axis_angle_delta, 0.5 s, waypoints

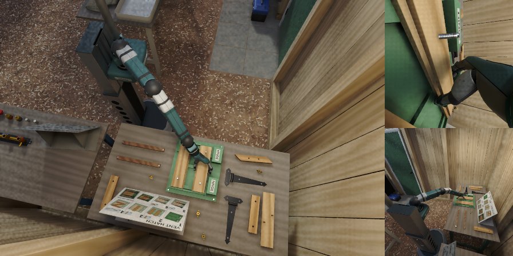R 646 -552 873, 0 -66 -75, 100 -2 2, 73, tips 16 4 125, 21 91 125, 4 92 125. Base. Camera 644 -813 2198, -8 38 -92, 98 18 -1

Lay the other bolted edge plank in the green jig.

position: 0.3 0.1 0.0; rotation: 0.56 0.51 -0.65 0.1; gripper: 5.8; thumb: 0.3 4.3 -0.8; index: -0.1 -2.9 -0.3; middle: 0.0 -1.3 -0.2
base: 0.0 0.0 0.0
